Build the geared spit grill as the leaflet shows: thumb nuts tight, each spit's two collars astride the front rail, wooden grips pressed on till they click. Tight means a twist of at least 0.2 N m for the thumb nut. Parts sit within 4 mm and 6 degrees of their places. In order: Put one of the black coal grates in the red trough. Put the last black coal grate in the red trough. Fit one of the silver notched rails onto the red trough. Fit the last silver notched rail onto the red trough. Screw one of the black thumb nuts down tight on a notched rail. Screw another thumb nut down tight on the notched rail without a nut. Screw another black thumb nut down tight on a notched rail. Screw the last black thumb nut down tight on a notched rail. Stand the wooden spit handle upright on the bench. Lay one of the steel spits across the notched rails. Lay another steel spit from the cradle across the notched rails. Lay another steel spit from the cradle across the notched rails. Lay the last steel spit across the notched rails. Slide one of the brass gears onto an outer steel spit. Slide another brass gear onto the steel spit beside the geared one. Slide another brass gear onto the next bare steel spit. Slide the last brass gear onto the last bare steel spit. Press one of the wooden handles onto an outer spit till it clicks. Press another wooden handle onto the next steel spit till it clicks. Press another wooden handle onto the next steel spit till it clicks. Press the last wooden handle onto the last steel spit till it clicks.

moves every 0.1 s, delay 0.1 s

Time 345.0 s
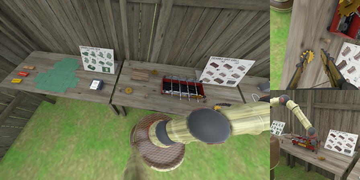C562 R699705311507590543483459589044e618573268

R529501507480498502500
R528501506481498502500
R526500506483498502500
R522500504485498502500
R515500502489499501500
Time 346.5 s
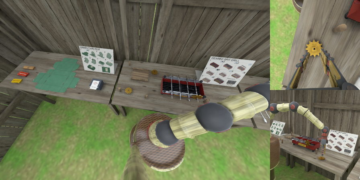C562 R714714314500600500478500597044e631587284

R497519498
R499511499
R498506499
R499501499
hold
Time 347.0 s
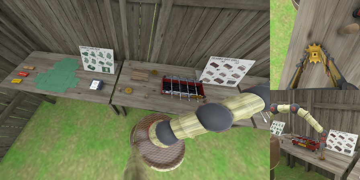C562 R713724313500600500478500597044e632592285

hold
R499498499500499500460
R499498499500499500460
R499498499500500500460
hold
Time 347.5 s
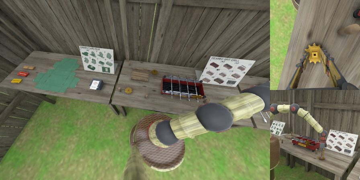C562 R713724313500600500477500597044e633592285

hold
R499499499500500500460
R499499499500500500465
hold
R499498499
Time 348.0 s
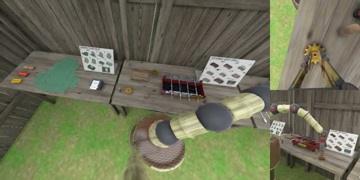C562 R713724313500600500477500597022e633592285

hold
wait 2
R499493499
R499488499
R496481498
R490478495
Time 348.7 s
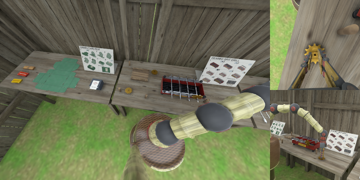C562 R712722313500600500477500597022e632591285

R478479490
R467483486
R459486483
R457486483
R460487484
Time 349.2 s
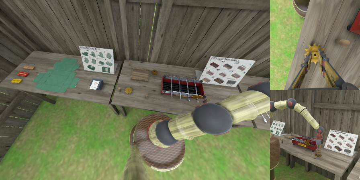C562 R700714308501600500477500597022e623578281

R466489486
R476492489
R485494493
R493495497
hold
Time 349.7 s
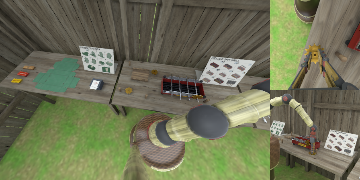C562 R686710303500600500477500597022e614568278

hold
hold
hold
B501506500
B503517501
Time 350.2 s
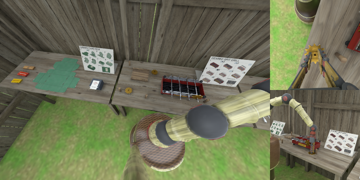C562 R685710302500600500477500597022e613568278

B506530501
B508541501
B510551501
B512559501
R500499499 B513564502
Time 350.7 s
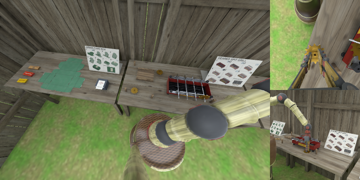C562 R684710302500600500477500597022e615567278

B513567502
B513567502
B513565501
B512560501
B511553501
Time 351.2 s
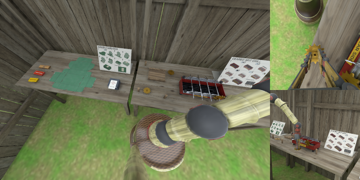C562 R685710302500600500477500597022e617568278

B509543501
B506532501
B503519501
hold
hold
